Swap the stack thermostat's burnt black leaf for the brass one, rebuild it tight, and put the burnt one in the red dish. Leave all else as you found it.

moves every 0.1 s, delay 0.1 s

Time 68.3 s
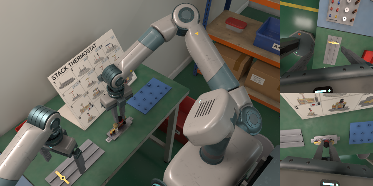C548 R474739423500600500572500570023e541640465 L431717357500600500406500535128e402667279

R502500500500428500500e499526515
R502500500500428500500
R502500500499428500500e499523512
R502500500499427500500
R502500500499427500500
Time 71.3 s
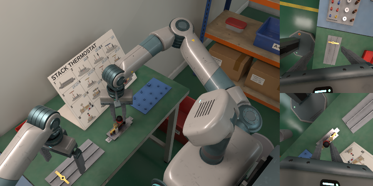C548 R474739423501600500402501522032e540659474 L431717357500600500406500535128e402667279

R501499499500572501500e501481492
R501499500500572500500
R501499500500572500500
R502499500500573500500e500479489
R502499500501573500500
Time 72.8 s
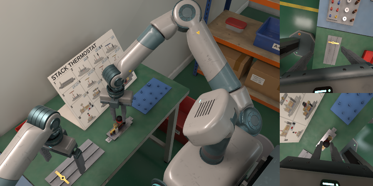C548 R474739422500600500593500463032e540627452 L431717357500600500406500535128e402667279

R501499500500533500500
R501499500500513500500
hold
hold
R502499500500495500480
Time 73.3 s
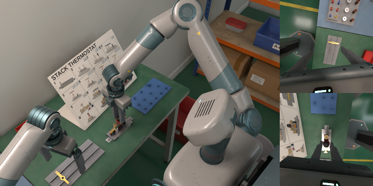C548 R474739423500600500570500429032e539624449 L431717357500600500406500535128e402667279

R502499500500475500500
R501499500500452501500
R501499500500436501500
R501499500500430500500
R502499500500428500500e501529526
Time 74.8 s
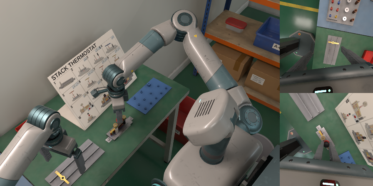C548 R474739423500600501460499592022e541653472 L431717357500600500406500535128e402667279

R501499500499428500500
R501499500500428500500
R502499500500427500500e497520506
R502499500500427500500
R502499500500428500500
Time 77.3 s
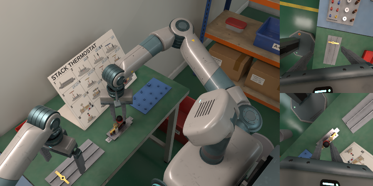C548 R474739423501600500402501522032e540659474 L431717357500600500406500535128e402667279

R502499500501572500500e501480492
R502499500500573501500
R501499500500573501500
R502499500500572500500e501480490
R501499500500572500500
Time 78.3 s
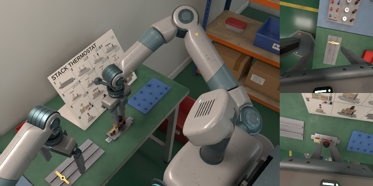C548 R474739422500600500575500566032e541640464 L431717357500600500406500535128e402667279

R501499500501572500500e497473478
R501499500501573500500
R502499500501573500500
R502499500500572500500
R501499500500557500500
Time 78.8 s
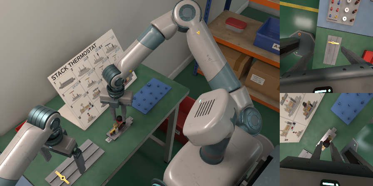C548 R474739422500600500593500462032e540627453 L431717357500600500406500535128e402667279

R501498500500533500500
R501499500
hold
hold
R501499500500496501480
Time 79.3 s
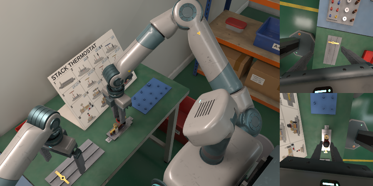C548 R474739423500600500571500429032e540624450 L431717357500600500406500535128e402667279

R501499500500475501500
R501499500500452500500
R502499500500435500500
R501499500500430500500e501528526
R502499500499428500500
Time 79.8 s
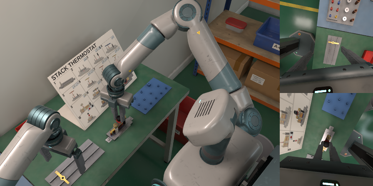C548 R474739423500600500598500479023e541632458 L431717357500600500406500535128e402667279

R502499500500428500500
R502499500499428500500e500528521
R501499500499428500500
R501499500499428500500
R501499500500428501500
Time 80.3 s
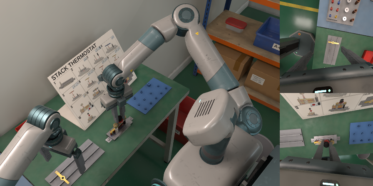C548 R474739423500600500563500577023e541644467 L431717357500600500406500535128e402667279

R501499500500428501500e499524513
R502499500500428500500
R502499500500428500500
R502499500499428500500e498523510
R501499500499428500500
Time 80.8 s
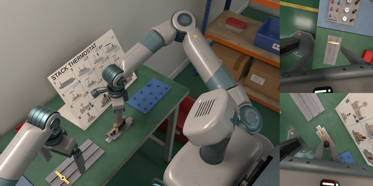C548 R474739423500600500470500596023e541652472 L431717357500600500406500535128e402667279

R501499500500427500500
R502499500500427500500e496520506
R502499500500427500500
R502499500500428500500
R502499500500428500500e497519505
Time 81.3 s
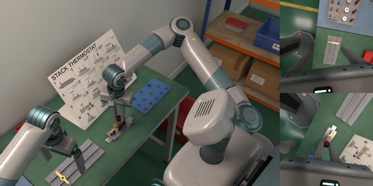C548 R474739423500600500400500505023e540663476 L431717357500600500406500535128e402667279

R502499500500428500500
R501499500500428500500
R501499500500429500500e497515503
R502499500500430500500
R502499500500431500500
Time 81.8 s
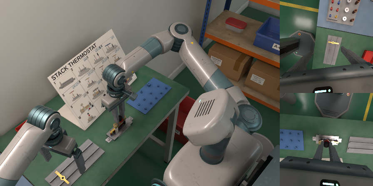C548 R474739423500600500449500414023e539670477 L431717357500600500406500535128e402667279

R502499500500433500500
R501499500500450500500e498508501
R501499500500474500510
R502499500501509500500
R502499500501539500500
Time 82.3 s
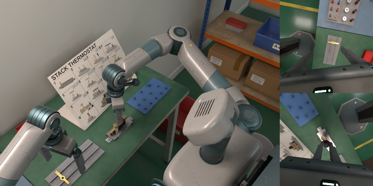C548 R474739423500600500520500402033e538673478 L431717357500600500406500535128e402667279

R501499500500559500500
R501499500500567500500e502488498
R501499500500569500500
R501499500500571500500
R501499499500572500500e502484496
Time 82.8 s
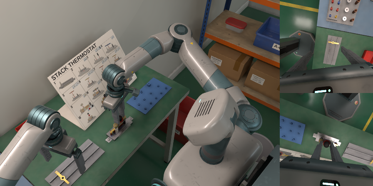C548 R474738423500600500445500417033e539668477 L431717357500600500406500535128e402667279

R501499499500572500500
R502499500500572500500
R502499500500572500500
R502499500500572500500e502482494
R501499500501572500500
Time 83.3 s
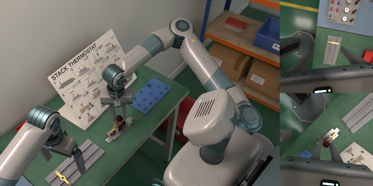C548 R474739422500600500401500511033e540662475 L431717357500600500406500535128e402667279

R501499500501573500500
R501499499500573501500
R501499500500572501500e502480492
R502499500500572500500
R501499500500572500500
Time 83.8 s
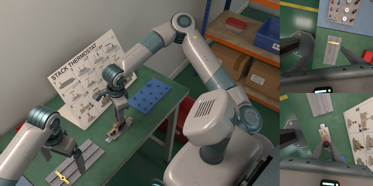C548 R474739423500600500475500597033e541650471 L431717357500600500406500535128e402667279

R501499500500572500500e500478487
R501499500501572500500
R501498500501572500500
R501499500501572500500
R502499500500573500500e499475482
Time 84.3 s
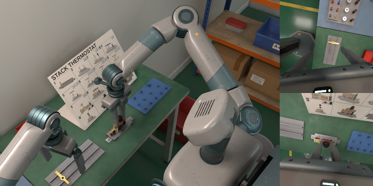C548 R474739422500600500575500566033e541640465 L431717357500600500406500535128e402667279

R502499500500573500500
R501499500500572500500
R501499500501572500500
R501499500501572500500
R501498500501557500500
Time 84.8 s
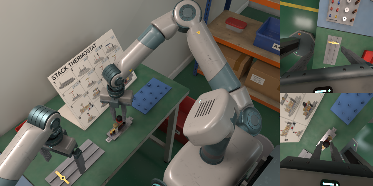C548 R474739423500600500593500463033e540628454 L431717357500600500406500535128e402667279

R502499500500533500500
hold
hold
hold
R501499500500496500480
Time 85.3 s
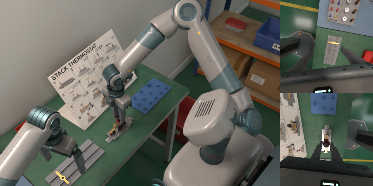C548 R474739423500600500571500429033e540625451 L431717357500600500406500535128e402667279

R501499500500476500500
R501499500500452501500
R501499500500435501500
R501499500500429500500
R501499499500428500500e500528524
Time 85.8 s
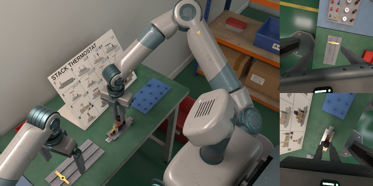C548 R474739423500600500598500479023e541633459 L431717357500600500406500535128e402667279

R501499500499428500500
R501499500499428500500
R502499500499428500500e501527519
R502499500499428500500
R502499499499428500500
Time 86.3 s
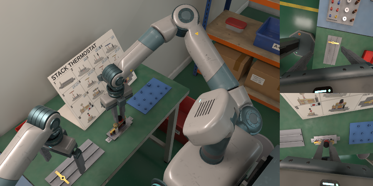C548 R474738423500600500563500577023e541644467 L431717357500600500406500535128e402667279

R501499500499428500500e499525513
R501499500499428500500
R502499500499428500500
R502499500500428500500e498522510
R502499500500428501500
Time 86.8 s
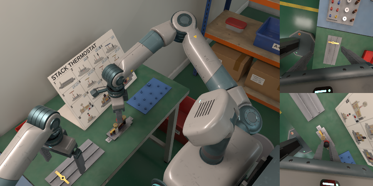C548 R474738423500600500460500592023e541655473 L431717357500600500406500535128e402667279

R501499500500428500500
R501499500500427500500e497520507
R501500500500427500500
R501499500500428500500
R502499500500428500500e498518505
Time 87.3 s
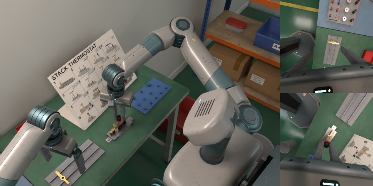C548 R474738423500600500400500505023e540663476 L431717357500600500406500535128e402667279

R501499500500428500500
R501499500500428500500
R501499500500429500500e497516503
R502499500500430500500
R502499500500431500500
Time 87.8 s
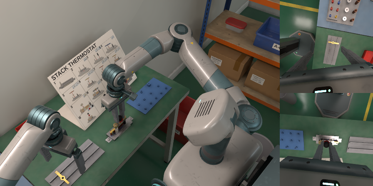C548 R474738423500600500449500414023e539670477 L431717357500600500406500535128e402667279

R501499500500432500500e497513502
R501497500500450500500
R501494500500472500500
R501491500
R501489500
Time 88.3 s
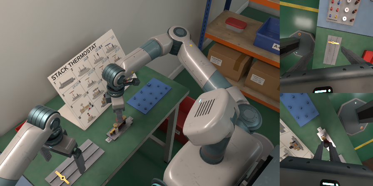C548 R474737423500600500522500402023e538673478 L431717357500600500406500535128e402667279

R502489500
R502490500
R501492500
hold
hold
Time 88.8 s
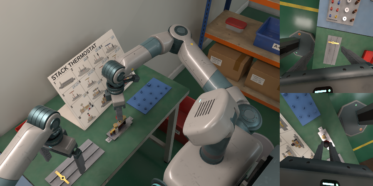C548 R474733423500600500523500403023e538671477 L431717357500600500406500535128e402667279

hold
R506498507500511500500
R510497515500523500500
R517496528500539500500e528494512
R522496538500551500500e538492515 L502499500
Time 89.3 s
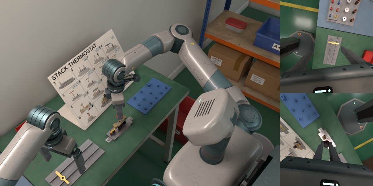C548 R476733426500600500506500400023e543670480 L431717357500600500406500535128e402667279

R527497546500558500500e546493517
R529500550500561500500e547496516
R529502551501561500500e548498515
R529504551501562500500e547500513
R529506551501562500500e546502511
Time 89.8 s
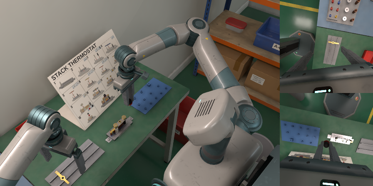C548 R486733447500600500427500432023e564668487 L431717357500600500406500535128e402667279

R529506551500562500500e544503509
R530506551500561500500e542504507
R530506551500561499500e540503505
R529507551501561499500e537504504
R528507551501560499500e533503502
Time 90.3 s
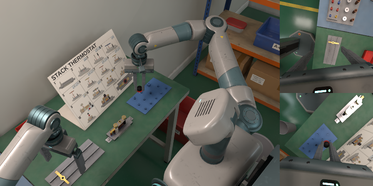C548 R499736469500600499402500519023e583669490 L431718357500600500406500535128e402667279

R528506549501551500500
R526505546501539500500
R522504537501523500500
R516503527501511500500
R509502515
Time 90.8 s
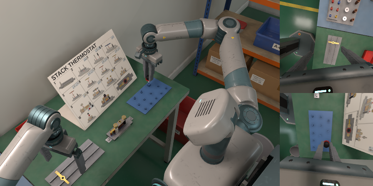C548 R509738488500600499431500573023e594671491 L431717357500600500406500535128e402667279

hold
hold
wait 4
R500499499
hold
R500499499
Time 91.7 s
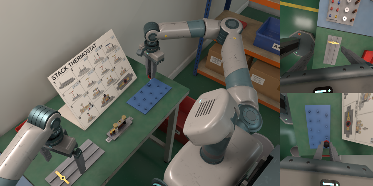C548 R511739492500600500433500574023e596672491 L431717357500600500406500535128e402667279

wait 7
R497503496
R495507493
R494510492
R495511494
R498510497
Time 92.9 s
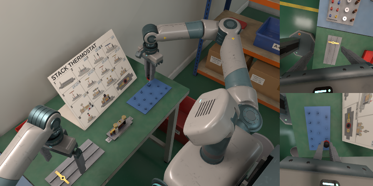C548 R509741490500600500433500574023e594673491 L431717357500600500406500535128e402667279

R500509499
R501508500
R501508500
R501508499
R501507499
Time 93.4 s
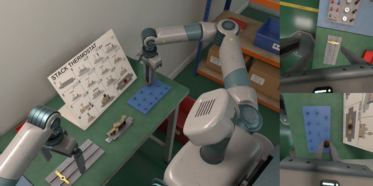C548 R508746490500600500433500574023e593675492 L431717357500600500406500535128e402667279

R500505499
hold
hold
hold
R501499499500500500511
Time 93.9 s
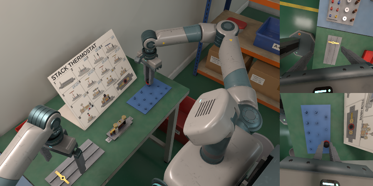C548 R508748490500600500433500575023e593676492 L431717357500600500406500535128e402667279

hold
R501499499
hold
R501498499500502500500
R501490499500511500500
R499480497500523500500e498488498
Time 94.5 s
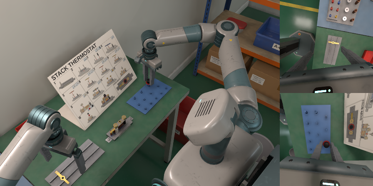C548 R508748490500600500434500576034e593675492 L431717357500600500406500535128e402667279

R494472488500538501500e492475495
R488469476500549500500e486469493
R482477463500554500500e478472493
R478487454500555500500e471476493
R476496450500555500500
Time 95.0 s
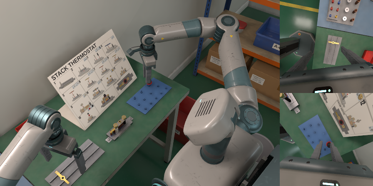C548 R504738481500600500492500600034e587664489 L431717357500600500406500535128e402667279

R475499448500554500500
R475499448500554500500
R475499447500555500500e458469483
R475499446500556500500e456462477
R474498446500556500500e455463474
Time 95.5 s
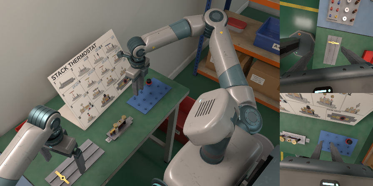C548 R494737460500600500562500579034e574656485 L431717357500600500406500535128e402667279

R474499445500556500500e454470473
R474500446500557501500e454473471
R475501448500558501500e454474468
R478504453500555501500e458478469
R486509468499545500500e469486476
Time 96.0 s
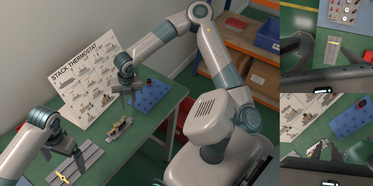C548 R481738434500600501600500496034e550639469 L431717357500600500406500535128e402667279

R493513483499533500500e480495486
R499512495499520500500
R500508499500511501500
R501504499500505501500
hold
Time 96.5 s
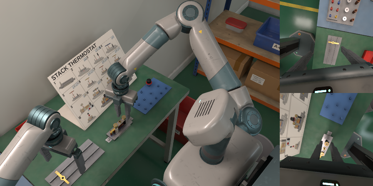C548 R478742428500600500590500457034e545637465 L431717357500600500406500535128e402667279

R501500499500501500500
hold
hold
hold
R502499500
